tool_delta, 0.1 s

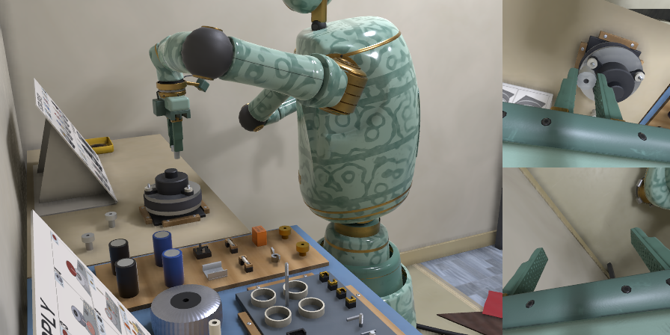R 241 576 1898, 2 100 1, 0 1 -100, 110. L -191 362 1246, 0 100 0, 42 0 -91, 23. Base. Camera 1328, -1 32 95, 100 3 0

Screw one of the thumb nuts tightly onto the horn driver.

R500500500 L495512507500500469477 B500500500
